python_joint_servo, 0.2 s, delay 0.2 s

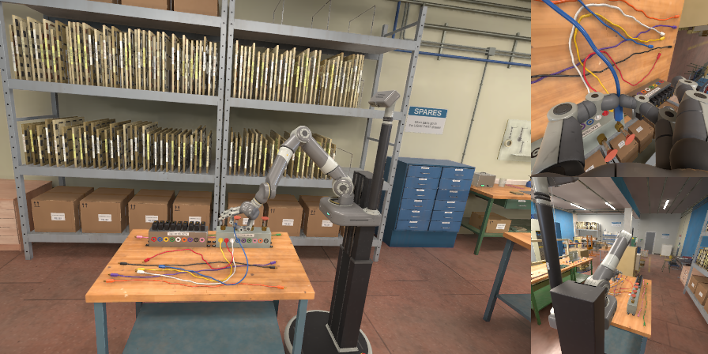R joints 21 41 40 115 85 -39 -60, 696 71 243, 58 -10 -81, 79 -16 59, 0, tips 0 -13 158, 30 94 177, 0 8 161, -30 95 176. Torso joints 978. Base. Camera 830 1588 925, -18 -95 -24, -98 16 8
arm.servo_j([0.369, 0.723, 0.694, 2.009, 1.476, -0.679, -1.043])
arm.gripper.move(0.000)
arm.move_thumb(0.000, -0.013, 0.158)
arm.move_index(0.030, 0.094, 0.177)
arm.move_middle(0.000, 0.008, 0.161)
arm.move_ring(-0.030, 0.095, 0.176)
torso.move(0.978)
base.move(0.000, 0.000, 0.000)

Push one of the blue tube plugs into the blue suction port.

arm.servo_j([0.456, 0.875, 0.643, 1.988, 1.427, -0.526, -1.295])
arm.move_thumb(0.000, 0.002, 0.148)
arm.move_middle(0.000, -0.017, 0.143)
torso.move(0.979)
